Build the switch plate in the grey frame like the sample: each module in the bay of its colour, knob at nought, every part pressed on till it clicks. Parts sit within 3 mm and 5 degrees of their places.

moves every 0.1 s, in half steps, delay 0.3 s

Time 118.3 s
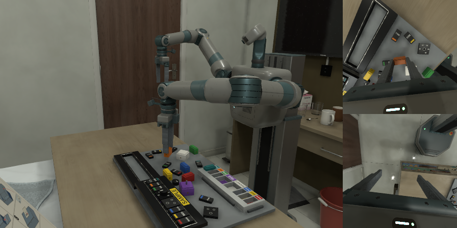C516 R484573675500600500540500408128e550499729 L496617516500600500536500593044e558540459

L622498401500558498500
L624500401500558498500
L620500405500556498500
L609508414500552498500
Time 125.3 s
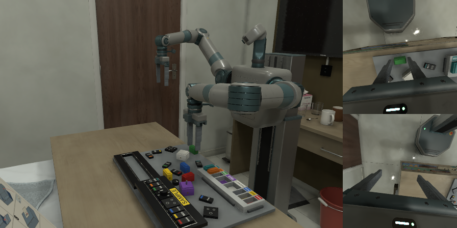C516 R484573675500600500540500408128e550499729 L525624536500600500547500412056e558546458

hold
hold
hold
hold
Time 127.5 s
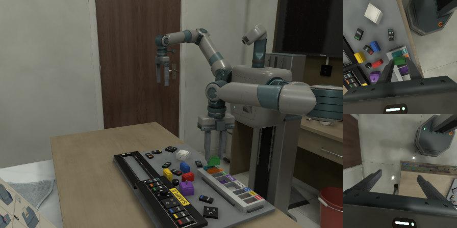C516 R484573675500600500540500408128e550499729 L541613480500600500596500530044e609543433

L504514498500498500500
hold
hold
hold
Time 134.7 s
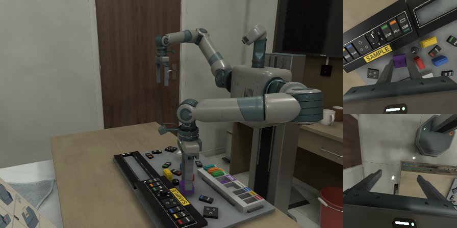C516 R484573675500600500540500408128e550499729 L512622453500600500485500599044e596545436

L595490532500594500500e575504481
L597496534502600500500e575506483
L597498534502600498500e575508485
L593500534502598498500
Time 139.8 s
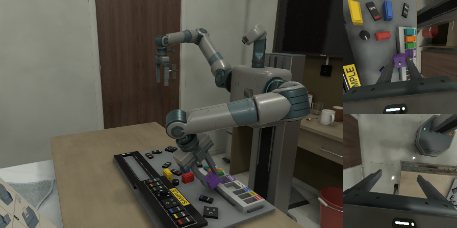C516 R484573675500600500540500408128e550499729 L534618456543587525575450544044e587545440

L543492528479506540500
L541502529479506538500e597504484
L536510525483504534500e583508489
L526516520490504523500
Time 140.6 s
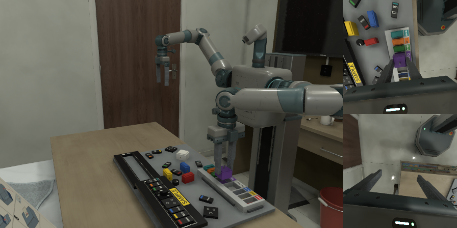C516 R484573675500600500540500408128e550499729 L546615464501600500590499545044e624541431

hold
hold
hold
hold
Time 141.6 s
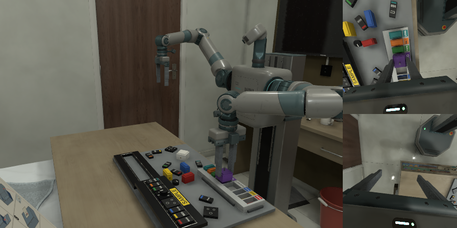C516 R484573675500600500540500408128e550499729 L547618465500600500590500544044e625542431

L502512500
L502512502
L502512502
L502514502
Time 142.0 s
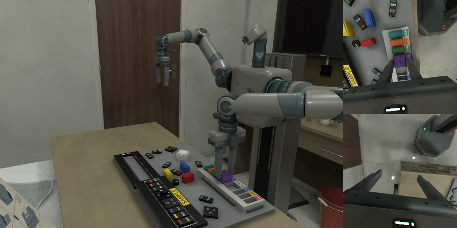C516 R484573675500600500540500408128e550499729 L547620465500600500590500544044e625543431

L502518502
L502522502
L502520502
L502520502
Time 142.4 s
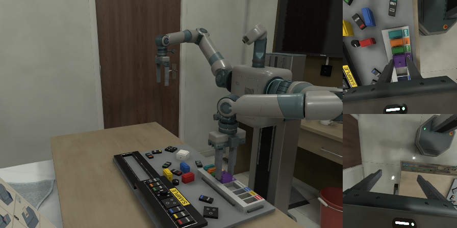C516 R484573675500600500540500408128e550499729 L547622465500600500590501544044e625544431

L502526502
L502530502
L502530502
hold
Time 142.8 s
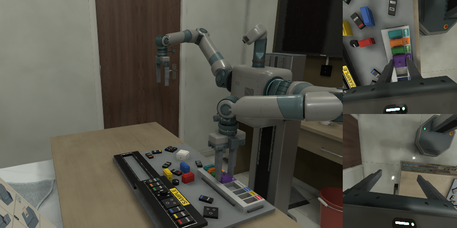C516 R484573675500600500540500408128e550499729 L547623465499600499590501544044e624544431

hold
L502522502
hold
hold
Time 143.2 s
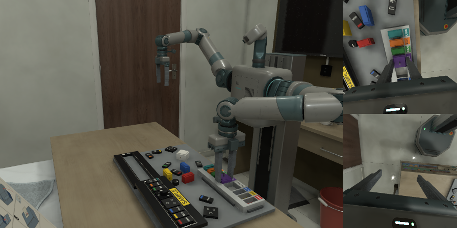C516 R484573675500600500540500408128e549499729 L547624465500600500590500544044e624545431

L502510502
L502500502
L502498502
L502498502500500500512
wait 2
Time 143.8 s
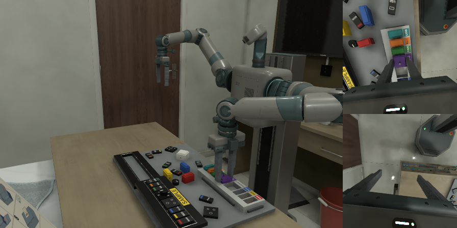C516 R484573675500600500540500408128e549499729 L547624465500600500590500544044e624545431

hold
L502496502
L500480502
L499460506500498502500
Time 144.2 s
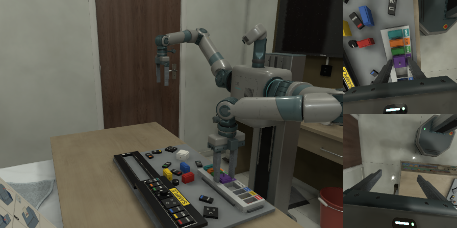C516 R484573675500600500540500408128e550499729 L547624465500600499590500544056e624545431

L486446525500492502500e477468508
L472444549500482500500
L449462583500472500500
L433480608502464500500
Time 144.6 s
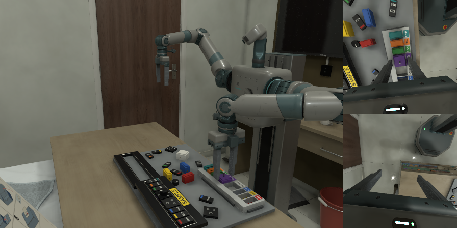C516 R484573675500600500540500408128e550499729 L547620466500600500589500545056e624544431

L422494625502460500500e359460540
L421498629502458500500e356458551
L421500629500456500500
L423500629500456500500
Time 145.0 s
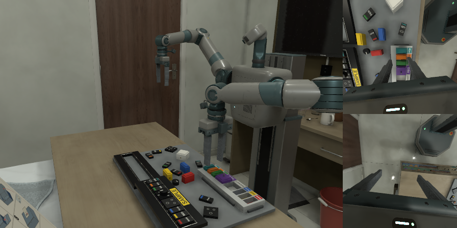C516 R484573675500600500540500408128e550499729 L537614481500600500580500560056e611537434

L423508627502458500500
L426518619502460502500e376490579
L444530593502468502500
L463532563500478502500
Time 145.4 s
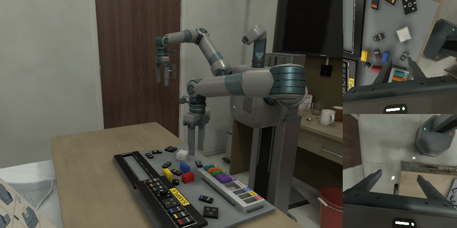C516 R484573675500600500540500408128e550499729 L523614504501600499561500579056e585530444

L483524532
L495516512
L500506500502498502500
hold
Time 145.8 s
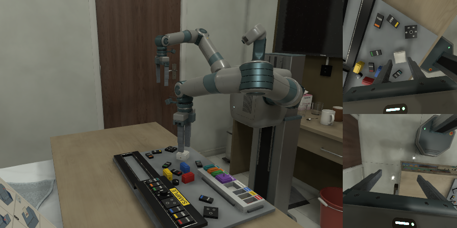C516 R484573675500600500540500408128e550499729 L513619520501600499545500589056e566529456

hold
hold
L502510500
L500520498
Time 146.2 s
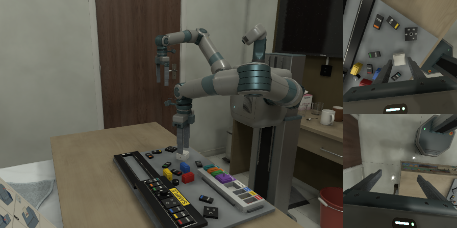C516 R484573675500600500540500408128e550499729 L512620521500600500544500590056e564530457

L502524498
L502518498
L502510500
hold
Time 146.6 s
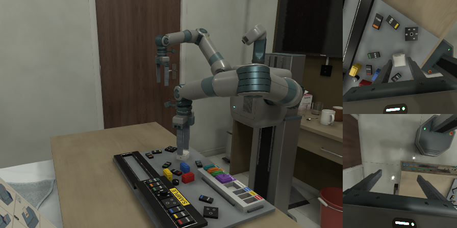C516 R484573675500600500540500408128e550499729 L512622521500600500544500590056e564531457

hold
L502498500500500500475
hold
hold
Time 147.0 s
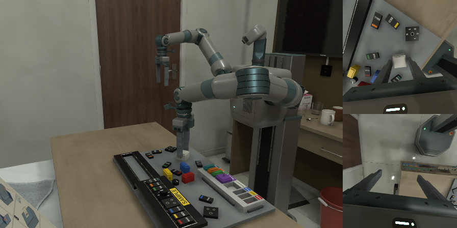C516 R484573675500600500540500408128e550499729 L512624521500600500544500590056e563533457

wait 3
L504482498
L505462494500502500500
L516438475500508500500
L530426453500514500500e558464469
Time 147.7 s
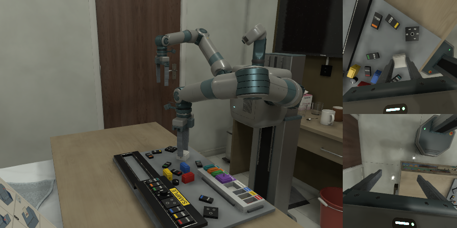C516 R484573675500600500540500408128e550499729 L512624521500600500544500590044e563533457

L551428421500522500500e588470448
L565442398500528500500e609486436
L574466381500532500500e622508429
L578486377500534500500e625524433
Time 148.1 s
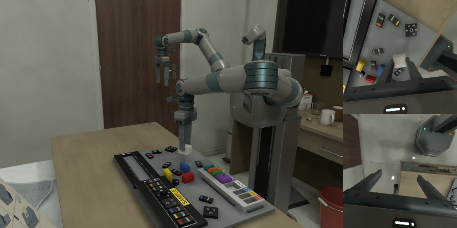C516 R484573675500600500540500408128e550499729 L515614516500600500549500587044e569529454

L578496377498534500500e625534439
L578500377498534500500e626536449
L578500377498534498500e625538457
L578500377498534498500e625540465
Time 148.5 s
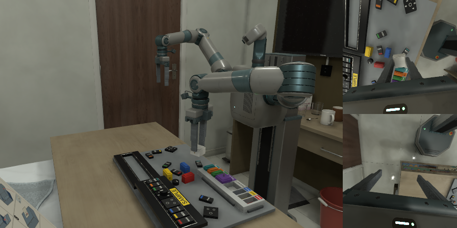C516 R484573675500600500540500408128e550499729 L528608495499600501566500575044e590528442

L578498377498534498500e622540473
L574500381498534500500e615540482
L564512400498528500500e595540488
L550528423498522500500e566534494
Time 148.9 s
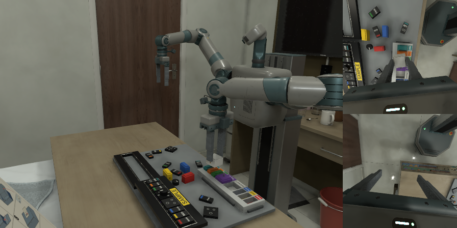C516 R484573675500600500540500408128e550499729 L541608473500600500580500560044e614535433

L530542455
L512546479
L503536494500502500500
L502522500
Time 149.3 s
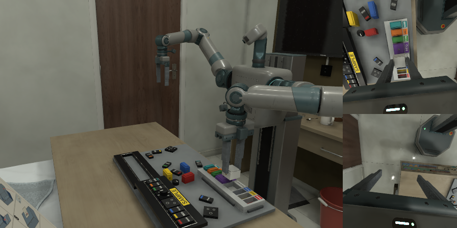C516 R484573675500600500540500408128e550499729 L552611456499600500589500545044e633543431

hold
L502502502
hold
hold
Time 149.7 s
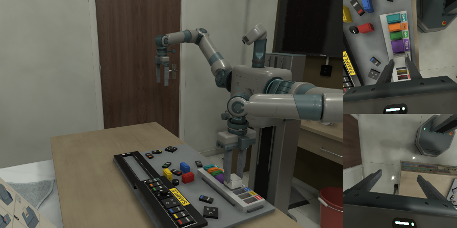C516 R484573675500600500540500408128e550499729 L553618454500600500590500544044e635546430

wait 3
L500500502
L500502502
L500506502
L502510502
L502512500
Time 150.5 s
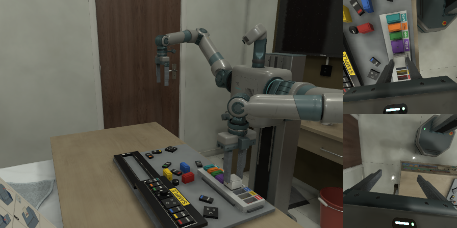C516 R484573675500600500540500408128e550499729 L553618454500600500590500544044e635546430

L502512500
L502510500
L502510502
L502514500
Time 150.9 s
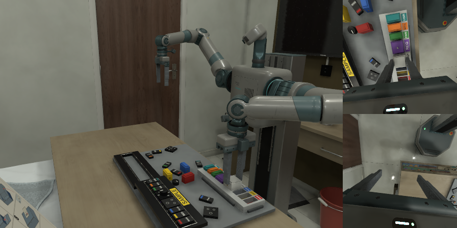C516 R484573675500600500540500408128e550499729 L553620454500600500590500544044e634546430

L502516500
L502516500
L502516500
L502520500
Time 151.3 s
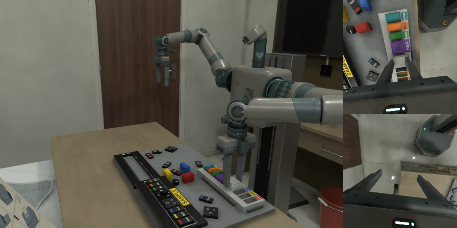C516 R484573675500600500540500408128e550499729 L553621454499600500590500544044e634547430

L502522500
L502524500
L502522500
L502524500500500500500
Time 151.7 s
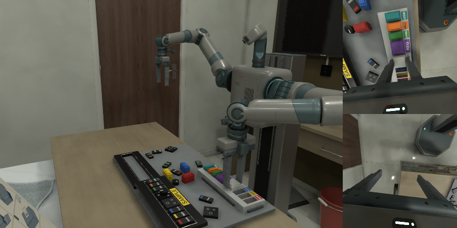C516 R484573675500600500540500408128e550499729 L553623454499600500590501544044e634548430

hold
hold
L502510500
L502500500
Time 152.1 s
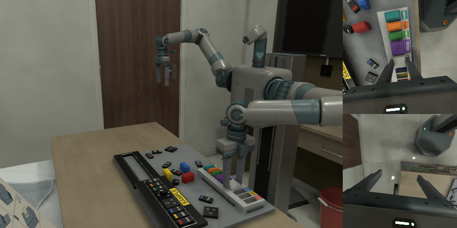C516 R484573675500600500540500408128e549499729 L553624454500600500590500544044e634548430

L502498500
L502498502500500500512
hold
hold
hold
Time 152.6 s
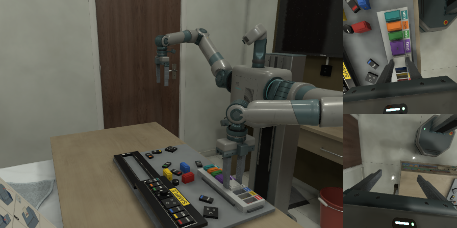C516 R484573675500600500540500408128e550499729 L553624454500600500590500544044e634548430

L502496500
L502480500
L498460504500504500500
L483448517500520500500e480472502
L465448533500540500500
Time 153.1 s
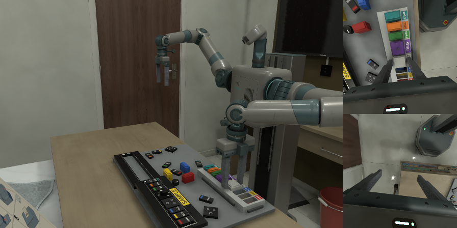C516 R484573675500600500540500408128e550499729 L553623454500600500590500544056e634548430

L442464553498566500500
L426482571500586500500
L415494582500598500500e385472516
L409498586500602502500e378472525
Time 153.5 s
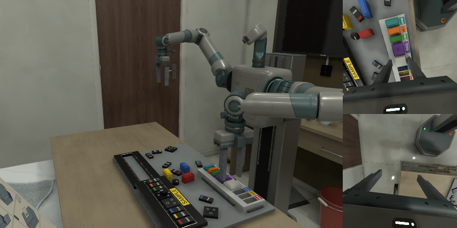C516 R484573675500600500540500408128e550499729 L550616457500600500594500534056e631544430

L409498588500604502500
L411500586500604502500
L413508584500602502500
L419518579502594502500
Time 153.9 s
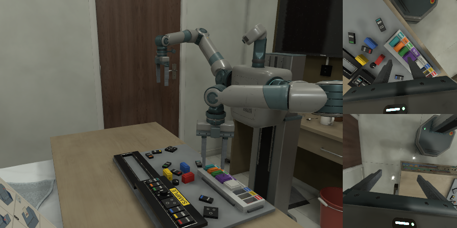C516 R484573675500600500540500408128e550499729 L535614470500600500597500478056e611539433

L435528562502574502500e411510536
L455532542500552502500
L478526522500528502500
L495516508
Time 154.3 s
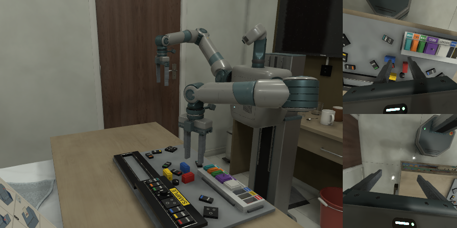C516 R484573675500600500540500408128e550499729 L519615485500600500565500424056e590538440

hold
hold
hold
hold
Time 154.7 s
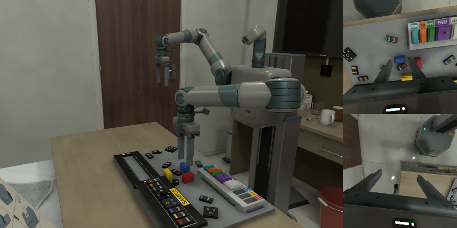C516 R484573675500600500540500408128e550499729 L513620491500600500546500411056e582540443

L502510500
L502520500
L502524500
L502518500
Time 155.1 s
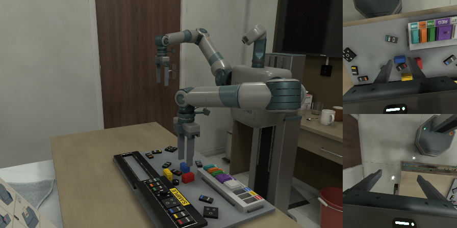C516 R484573675500600500540500408128e550499729 L513620491500600500546500411056e582540443

L502510500
hold
hold
L502498500500500500475
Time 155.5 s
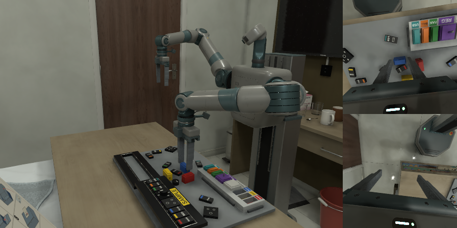C516 R484573675500600500540500408128e550499729 L513624491500600500546500411056e582542443

hold
hold
hold
hold
hold
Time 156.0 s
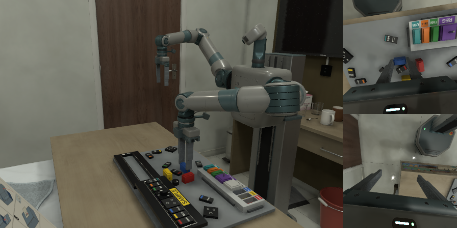C516 R484573675500600500540500408128e550499729 L513624491500600500546500411044e581542443

L504482498
L507464493500496500500
L524438476500478500500
L544426454500456500500
L574428425500428500500e599470465
L598442401500406500500e629480459
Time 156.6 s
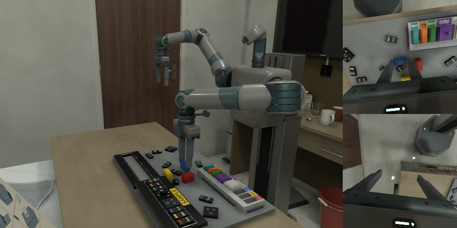C516 R484573675500600500540500408128e550499729 L513621490500600500547500412044e582541442

L613466386500390498500e643496460
L616486382500386498500e646514465
L618496381500384498500
L614502384500386498500
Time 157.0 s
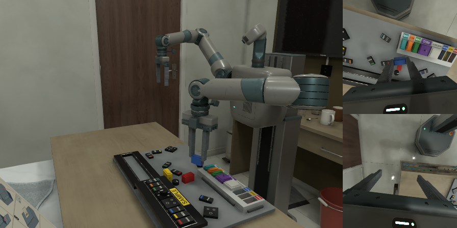C516 R484573675500600500540500408128e550499729 L527609477499600500582501443044e599536437

L605514397500396498500
L589528412500414498500
L557540441498442498500
L531546469498470498500
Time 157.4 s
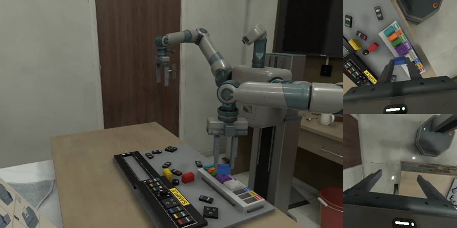C516 R484573675500600500540500408128e550499729 L547608455499600500599500511044e626540431

L511538489498488498500
L504524498
hold
L502502502
